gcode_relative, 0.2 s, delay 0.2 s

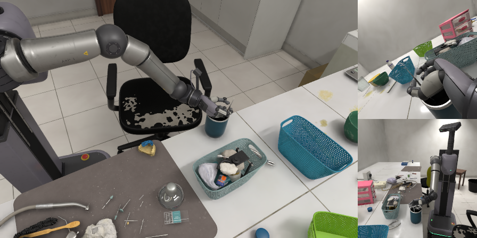R 717 -242 131, 98 -8 -17, -8 -100 0, 10, tips 15 23 91, 15 55 91, 5 36 62, -8 34 55. Camera 356 -743 703, 21 63 -74, 96 -27 4

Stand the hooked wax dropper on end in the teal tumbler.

G91 G1 X-3.2 Y0.2 Z9.3 A0.0 B0.0 C0.0 S10.1
